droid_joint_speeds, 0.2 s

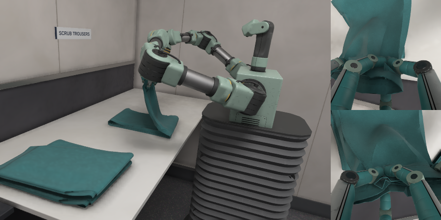R joints 124 25 -106 95 139 -81 16, 520 -43 1048, 19 25 -95, 26 92 29, 4, tips 0 -13 145, 9 -1 145, -8 3 145. L joints 107 31 -81 104 130 -102 40, 505 63 1047, 25 -27 -93, -34 87 -35, 4, tips 0 11 143, 10 -1 142, -7 -5 142. Torso joints 266. Base. Camera 64 1128 1299, 29 -91 -31, -94 -33 8

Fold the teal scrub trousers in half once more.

[-0.18, -0.06, 0.00, -0.19, -0.12, 0.03, -0.13, 0.73, 0.000, 0.000, 0.000, 0.000, 0.000, 0.000, 0.000, 0.000, 0.000, -0.16, -0.05, -0.01, -0.19, -0.11, 0.02, -0.17, 0.82, 0.000, 0.000, 0.000, 0.000, 0.000, 0.000, 0.000, 0.000, 0.000, 0.000, 0.000, 0.000, 0.00]
